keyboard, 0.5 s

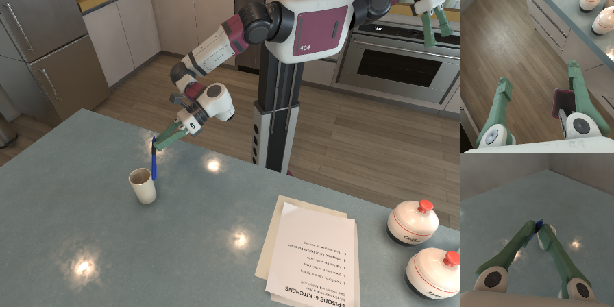R -210 534 568, -79 39 -47, -37 31 88, 9. L 627 372 851, 40 78 -47, -77 1 -64, 100. Camera 761, -1 71 70, 100 2 0

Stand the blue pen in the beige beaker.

R> a34 r3 w6 i13 q7 j9 x9
